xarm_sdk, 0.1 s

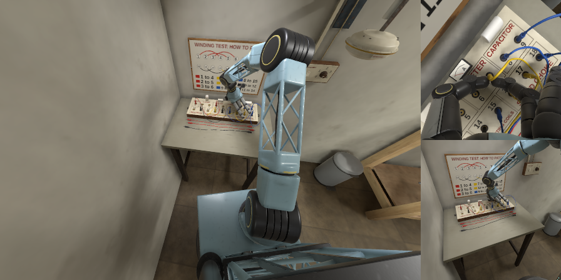R 839 -111 61, 10 -37 -92, -94 -34 3, 3, tips 0 -15 159, 30 121 160, 0 10 161, -30 121 160. Base. Camera 12 195 787, 58 -7 -81, -12 -99 0
arm.set_servo_cartesian([838.7, -111.5, 60.8, 178.0, -22.8, -69.5])
arm.set_gripper_position(14)
arm.move_thumb(0.0, -15.5, 158.8)
arm.move_index(30.3, 121.2, 160.2)
arm.move_middle(0.0, 10.4, 161.4)
arm.move_ring(-30.3, 121.3, 160.1)
base.move(0.0, 0.0, 0.0)

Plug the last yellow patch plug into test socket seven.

arm.set_servo_cartesian([838.8, -111.4, 53.6, 178.0, -22.8, -69.5])
arm.set_gripper_position(0)
arm.move_thumb(0.0, -1.0, 148.9)
arm.move_index(30.3, 122.5, 159.4)
arm.move_middle(0.0, -12.8, 144.9)
arm.move_ring(-30.3, 121.4, 160.2)
